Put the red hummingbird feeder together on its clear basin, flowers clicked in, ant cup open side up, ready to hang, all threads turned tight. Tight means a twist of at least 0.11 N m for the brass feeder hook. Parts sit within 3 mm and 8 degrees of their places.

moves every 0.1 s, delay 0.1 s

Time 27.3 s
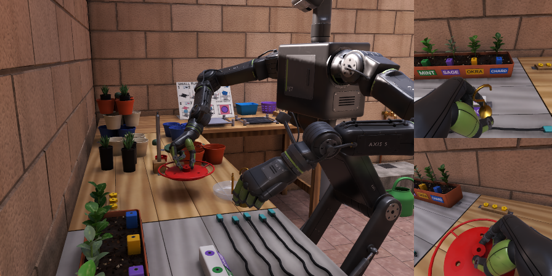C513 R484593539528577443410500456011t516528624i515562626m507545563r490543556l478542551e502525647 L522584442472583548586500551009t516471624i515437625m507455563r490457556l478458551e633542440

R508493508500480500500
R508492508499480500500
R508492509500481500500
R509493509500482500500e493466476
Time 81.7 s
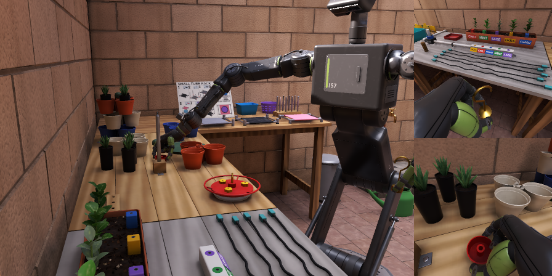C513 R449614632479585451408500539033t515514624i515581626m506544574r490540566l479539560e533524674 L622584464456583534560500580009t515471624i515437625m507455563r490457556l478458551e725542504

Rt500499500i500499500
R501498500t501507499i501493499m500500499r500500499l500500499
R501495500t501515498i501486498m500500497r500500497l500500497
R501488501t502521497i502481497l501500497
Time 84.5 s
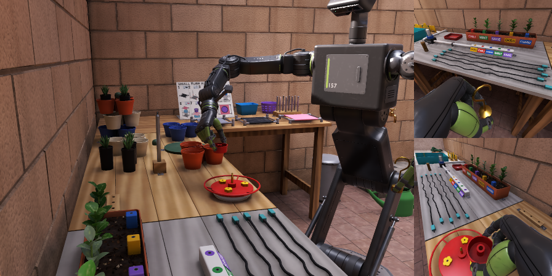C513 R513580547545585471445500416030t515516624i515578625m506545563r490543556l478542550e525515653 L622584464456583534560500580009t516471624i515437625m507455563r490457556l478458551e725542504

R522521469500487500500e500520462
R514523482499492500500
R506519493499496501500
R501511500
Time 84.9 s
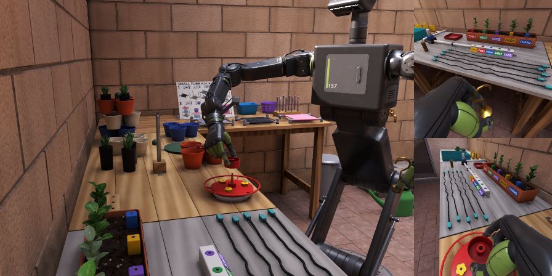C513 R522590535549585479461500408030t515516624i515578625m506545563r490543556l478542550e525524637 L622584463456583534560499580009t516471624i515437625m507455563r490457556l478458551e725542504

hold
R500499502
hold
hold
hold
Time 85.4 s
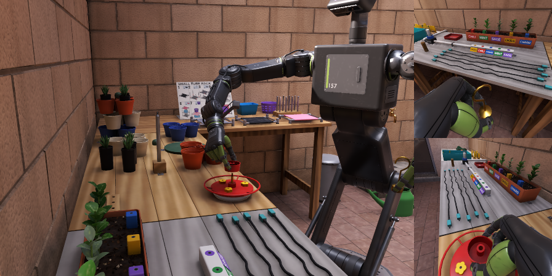C513 R522591535548585479461500408030t515516624i515578625m506545563r490543556l478542550e525525637 L622584463456583534560500580009t516471624i515437625m507455563r490457556l478458551e725542504

hold
R500499502
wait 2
R500499501
hold
R501502501 L496498504500501500500
R501508501 L489498509500502500500
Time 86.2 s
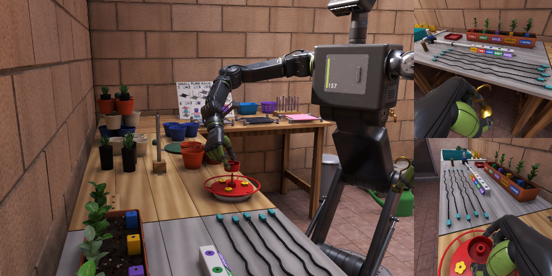C513 R521592535548585479461500408030t515516624i515578625m506545563r490543556l478542550e526525637 L622584464456583534560500580009t516471624i515437625m507455563r490457556l478458551e725542504

R500512501 L479499516500504500500
R500513501 L470499523500506500500
R500514501 L463498528500507500500
R500514501 L460498530500508500500
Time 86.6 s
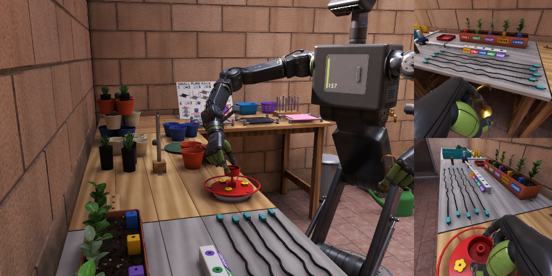C513 R522596535549585479461500408030t515516624i515578625m506545563r490543556l478542550e526528636 L614584470458583536564499576009t516471624i515437625m507455563r490457556l478458551e719547503

R500514501 L458499530500508500500
R500513501 L458499530500508500500
R500509501499501498500 L459498531500508500500
R500504502498501495500 L459498531500508500500
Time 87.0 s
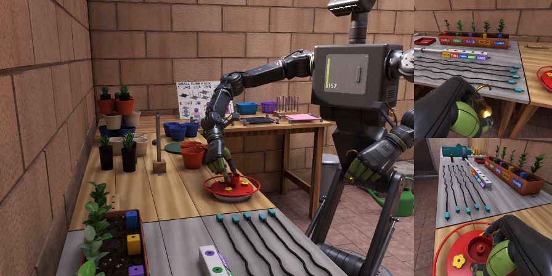C513 R522603535549585479461500408030t515516624i515578625m506545563r490543556l478542550e528534635 L593584484463583542574499567009t516471624i515437625m507455563r490457556l478458551e700558501

R499503503497500492500 L458499530500508500500
R499503503495499489500 L458499530500508501500
R499503503495500489500 L458498530500508501500
R499503503496500491500 L458498530500507500500
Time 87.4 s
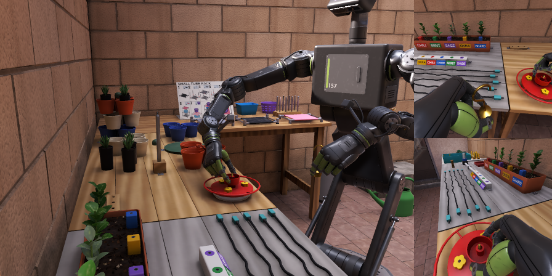C513 R521603535558578475461500408030t516516624i515578625m506545563r490543556l478542550e529539635 L577584495468583546581499558009t516471624i515437625m507455563r490457556l478458551e686562501

R500502502497500494500 L459498530499507500500
Rt499521496 L459499530499508500500
R501501502500500499500 L459499530500508500500
L458498530500508501500
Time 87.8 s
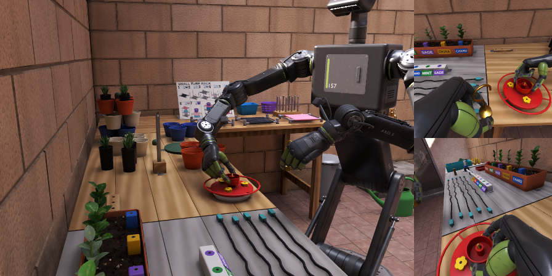C513 R521603535565571471460499408030t516516624i515578625m506545563r490543556l478542550e531543634 L557583510475583549588499547009t516471624i515437625m507455563r490457556l478458551e662563504

L459498530500508501500
L459498530500508500500
L459498530500507500500
L459498530500507501500
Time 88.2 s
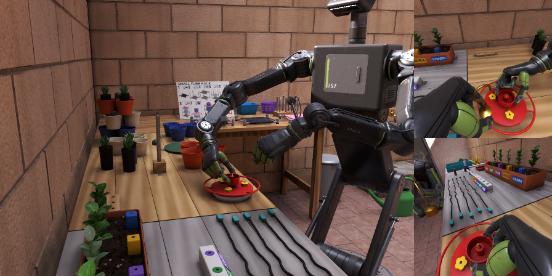C513 R521603535565571471460499408030t516516624i515578625m506545563r490543556l478542550e531543634 L541583522480583552593499537009t516471624i515437625m507455563r490457556l478458551e648561509

L463501527500507501500
L470505522499506500500
L480509514500503500500
Rt498520496 L491511506500501501500e490495507
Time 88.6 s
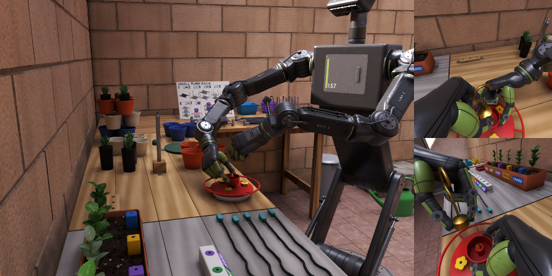C513 R521603535565570471460499408030t516516624i515578625m506545563r490543556l478542550e531543634 L523585534486583554597499526009t516471624i515437625m507455563r490457556l478458551e629555519

L499510501e498498501
Le499498499
hold
hold
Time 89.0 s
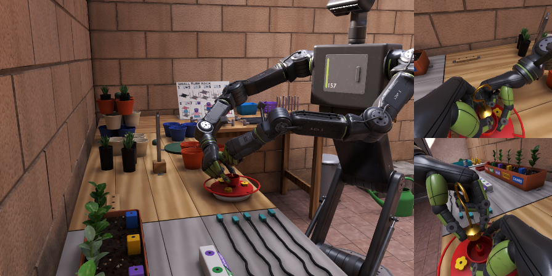C513 R521603535565571471460499408030t516516624i515578625m506545563r490543556l478542550e531543634 L522589535486583554597500526009t516471624i515437625m507455563r490457556l478458551e628554519

L501499501
L501502501
L500507501
L500511501e497498501
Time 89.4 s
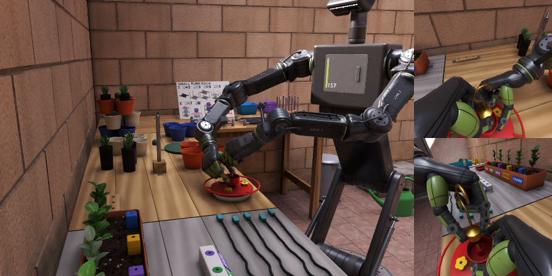C513 R521603535565570471460499408030t516516624i515578625m506545563r490543556l478542550e531543634 L522590535486583554597500526009t516471624i515437625m507455563r490457556l478458551e628554519

L500511502e498498500
L501509501e498499500
L501508500e498498500
L501506500e498498500
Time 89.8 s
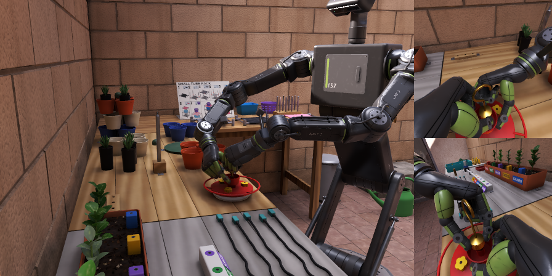C513 R521603535565570471460499408030t516516624i515578625m506545563r490543556l478542550e531543634 L521595536486583554597499526009t516471624i515437625m507455563r490457556l478458551e628554519

L501506499e498497500
L501505500e498498500
hold
hold
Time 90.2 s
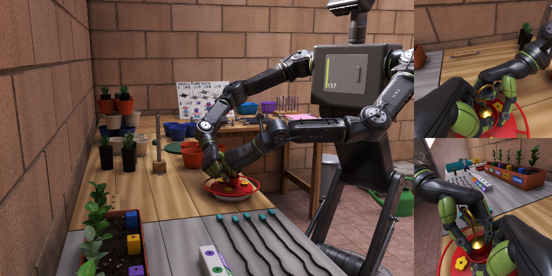C513 R521603535565570471460499408030t515516624i515578625m506545563r490543556l478542550e531543634 L521598536486583554597500526010t517471624i515438625m507455563r490457556l478458551e628553519

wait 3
L502494500
L502489500
L501485500
L501482500
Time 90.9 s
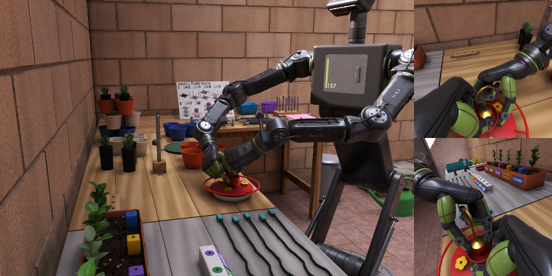C513 R521603535565570471460499408029t516517624i515577625m506545563r490543556l478542550e531543634 L521596536486583554597499526010t515471624i515437625m507455563r490457556l478458551e628553518

L501486500
hold
Rt497520496
hold
hold
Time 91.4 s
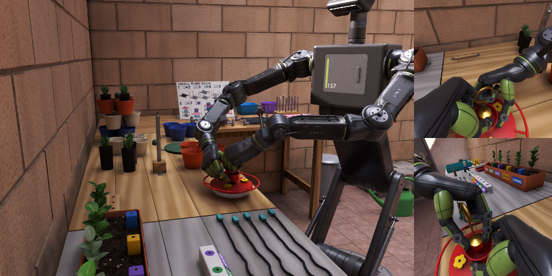C513 R521603535565570471460499408028t516517624i516576625m506545563r490543556l478542550e531543634 L521594536486583554597499526010t514471624i515437625m507455563r490457556l478458551e628552518

L501495500t505482495
L501495501
hold
hold
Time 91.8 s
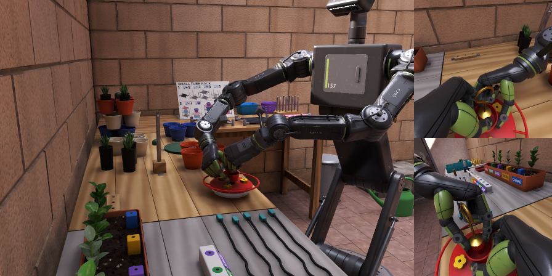C513 R521603535565570471460499408028t516517624i516576625m506545563r490543556l478542550e531543634 L521594536486583554597500526010t514471624i515437625m507455563r490457556l478458551e628552518

hold
L502490500
L502485500t506481494
L501483499
Rt499522496i502481496 L501484500
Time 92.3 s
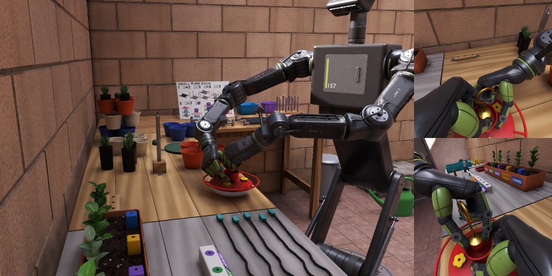C513 R521603535565570471460499408027t515517624i516575625m506545563r490543556l478542550e531543634 L521592536486583554597500526010t513471624i515437625m507455563r490457556l478458551e628552517

Rt501518497i502482496 L504495499t500489496i502508497
Li501506498
hold
Rt503515496i502482495 Lt498505503i498493504m500501511r500503510l501503509
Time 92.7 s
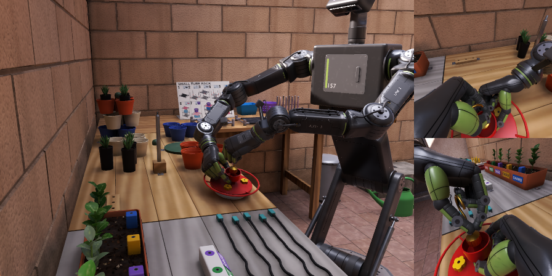C513 R521604536565571472461500408018t512525623i516571625m506545563r490543556l478542550e531543634 L521588536486583554597500526000t517459621i518449622m507455563r490457556l478458551e628551516

Lt498503503
Lt498502503i499495503
Lt499498501i500502501
Rt504515496 Lt500496500
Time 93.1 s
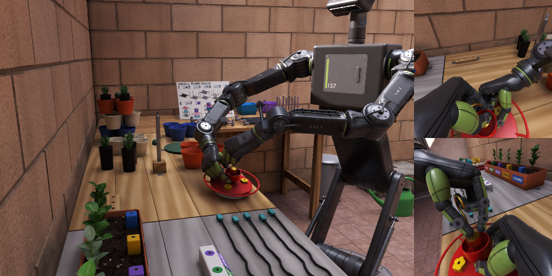C513 R521604536565571472461500408018t512525623i516571625m506545563r490543556l478542550e531543634 L521588536486583554597500526000t515463624i516442625m507456573r490460565l479461559e628551516

L502498500t500510500i499492500
L502497500499500501500t500523500i499478500
R501499501499500500500 L501496501499499501500t500532500i499470500
R500500502497500498500t504515497 L501496501498499501500t500524500
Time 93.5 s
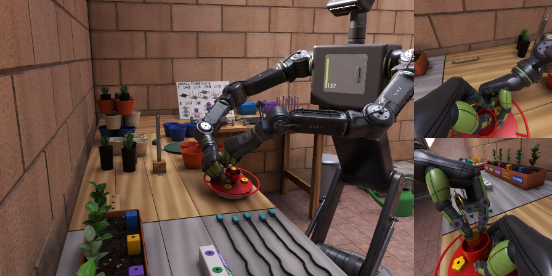C513 R521604536565571472461500408018t513525623i516571625m506545563r490543556l478542550e531543634 L521588536486583554597500526007t515469625i515437626m507456574r490460566l479461559e628551516

R500502503495500497500 L501495501498499502500
R499502504494500496500 L502494500498499502500
R499503505493500495500e510518496 L502494500497498502500
R499503504493500496500i501484496e511519494 L501494501497498502500
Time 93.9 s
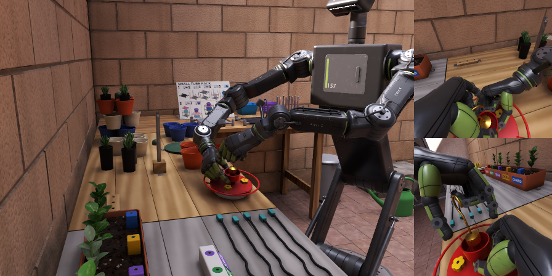C513 R521605537568566467460495408018t514524623i516570625m506545563r490543556l478542550e533547634 L521586536483584551596503527042t515493625i515415626m507456574r490460566l479461559e629551515

R500503504494500496500t503510498i501489498e509515493 L501494502497499502500
R500502503495500496500e508511493 L501494501497499502500
R500502503496500497500i502490498 L501495500
Rt503512498i502487497 L502496500499499501500
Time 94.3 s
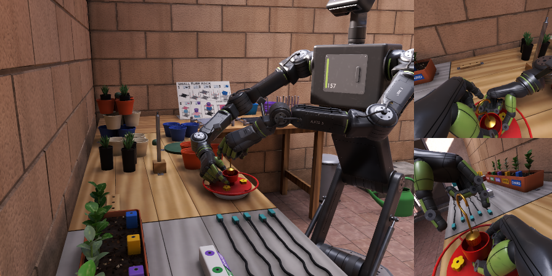C513 R520607538572557461460489409019t514524624i515571625m506545563r490543556l478542550e538554632 L520584536479586546595507529043t515493625i515414626m507456574r490460566l479461559e630551514

Rt503514497i501485496 L502498500
Rt503516496i501483495
Ri502483496
hold
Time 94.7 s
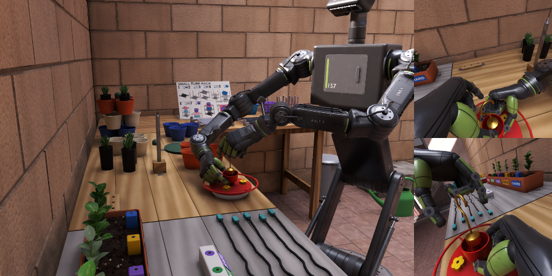C513 R520607538573556461460488409018t514524624i515570625m506545563r490543556l478542550e538555632 L520584536478586546595508530043t515493625i515414626m507456574r490460566l479461559e630551514

hold
R502498500 L503498500
R502498499 L503498499
hold
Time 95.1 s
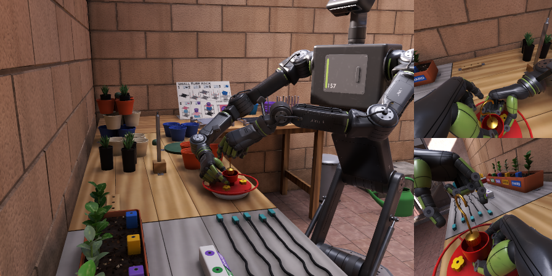C513 R520607538572556461460488409018t514524624i516570625m506545563r490543556l478542550e538555632 L520584536478586546595508530043t515493625i515414626m507456574r490460566l479461559e631551514

hold
hold
R502498501t503511498i501489498
R503497501501500500500t500503500i500497500
R502497501502500501500t500498500i500501500e501502501
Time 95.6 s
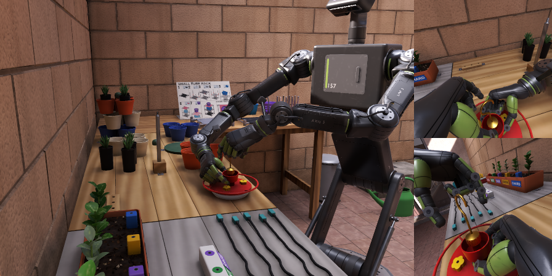C513 R520607538572557461460488409019t514524624i515571625m506545563r490543556l478542550e537555632 L521584536478586546595508530043t515493625i515414626m507456574r490460566l479461559e631551514

R502496501503500502500t500496500i500503500e501502502
R503494500504500503500t501493500i500506500m500500501r500499501l500500501
R502492500505500504500t502486500i500513499m500499505r500498503l501497503
R502492500507500504500t503486500i500511500m500499506r500496505l500499504
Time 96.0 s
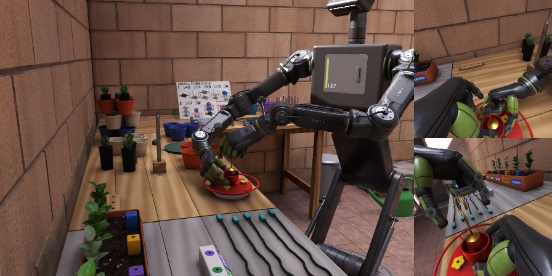C513 R520606538570561463460491409027t513518624i515575626m506545563r490543557l478542551e537555634 L521584536478586546595508530043t515493625i515414626m507456574r490460566l479461559e631551514

R502492500508500505500t503488500i500507500m500500506r500498506l501498504
R502492500507500505500t501496500m500500506r500499504l500500505
R502493500506500504500t500502500m500500505r500499503
R501495500504500503500m500499504r500500502l500500504
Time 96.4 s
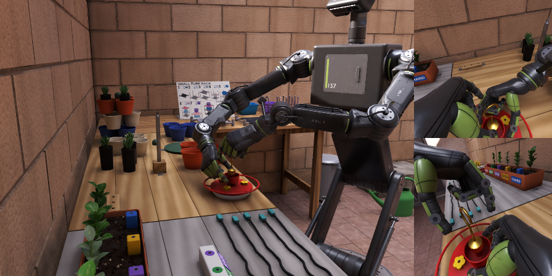C513 R520603538566570471460499408043t516506624i515585625m506544572r490540563l478539557e533548637 L521584536478586546595508530043t515493625i515414626m507456574r490460566l479461559e631551514

Rr500500502l500500502
Rm500500501
R502499500r500500502
hold
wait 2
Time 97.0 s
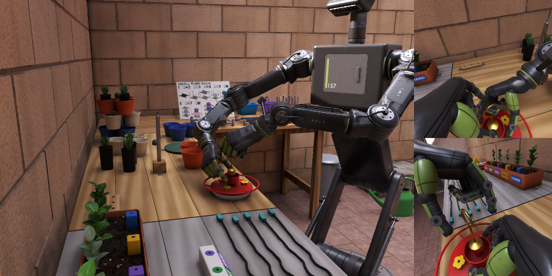C513 R520603538565571472461499408040t515509624i515585625m506544574r490540566l478539559e533548637 L521584536478586546595508530043t515493625i515414626m507456574r490460566l479461559e631551514

hold
R502499500
hold
R502498500
R502498500
R502498500t500505501i500495500
R504498499
Ri500495500
R503499500t500503500i500495500
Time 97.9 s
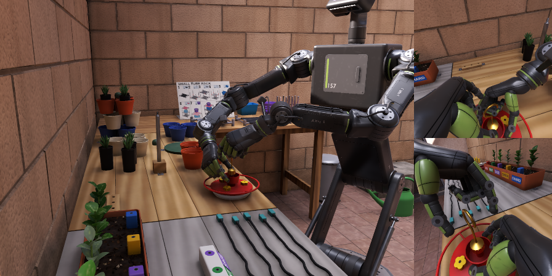C513 R521603538565571472461499408035t515512625i515580625m506544574r490540566l478539559e533548638 L521584536478586546595508530043t515493625i515414626m507456574r490460566l479461559e631551514

Rt500498500i500495500
Ri500499500
R501500500t500506499i500494499m500500499r500501499l501500500
R501501500t500515498i501487498m500500497r500500497l501500498
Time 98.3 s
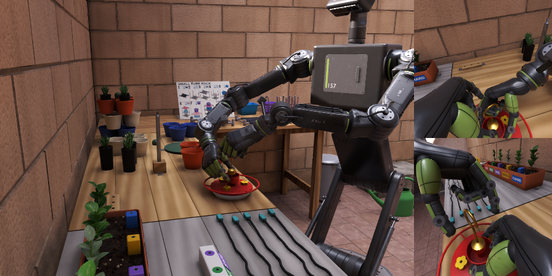C513 R521603538565571472461499408034t515511625i515577626m506544574r490540566l478539559e533548638 L521584536478586546595508530043t515493625i515414626m507456574r490460566l479461559e631551514

R502501500t501521497i502481496
Rm500500497r500500497l501500497
Rt500521497i502479496m500500497r500500497
Rm500500497r500500497l501500498
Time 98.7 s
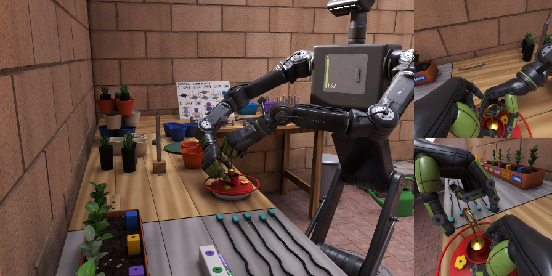C513 R521604538565571472461499408030t516514624i515576625m506544571r490540563l479539557e533548637 L521584536478586546595508530043t515493625i515414626m507456574r490460566l479461559e631551514

Rm500500497r500500497l500500498
Rt502532492i504470491m500500497r500500497l500500498 L502499501499500500500
R502501500t503540488i505462486m500500497l500500498 L502498502496500500500
R502502501m500500497r500501498l500501498 L503498503492499501500
Rt502540487i504460485m500500497r500501498l500501498 L504497504488499502500
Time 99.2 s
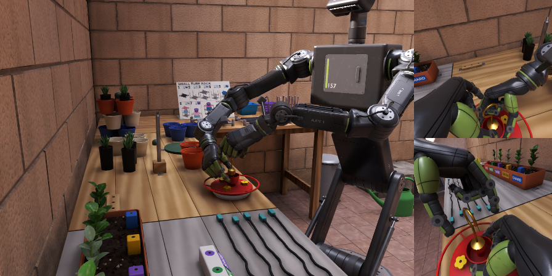C513 R521604538565571472461499408029t516515624i517575625m506544566r490540559l479539554e533548637 L521584536479587544595509530043t515493625i515414626m507456574r490460566l479461559e631551514

R502501500m500501498 L505498505486499502500
L504498506485498502500
Rm500501499r499501499l500501499 L504499506484498501500
L504498506483499501500
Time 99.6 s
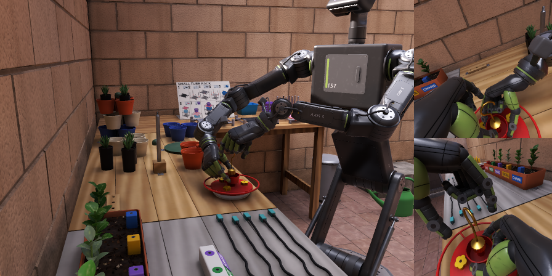C513 R521604538565571472461499408029t516516624i516575625m506545563r490540557l479540552e533548637 L522583538475594522594518529043t515493625i515414626m507456574r490460566l479461559e631552514

L504497506484499502500
Rt503540488r500502499 L504498505486498502500
L503498504488498502500
L502498503491499501500
